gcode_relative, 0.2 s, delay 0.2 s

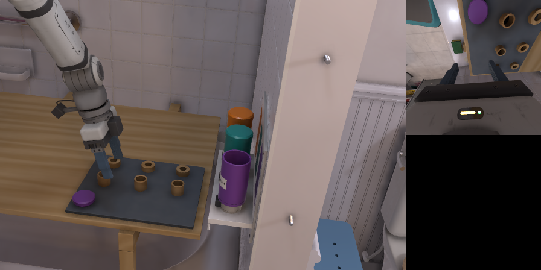R 569 -79 154, 5 -24 -97, 98 21 0, 72. Base. Camera -177 -507 735, 83 24 -50, 32 -95 7

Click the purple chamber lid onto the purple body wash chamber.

G91 G1 X0.4 Y33.2 Z-25.9
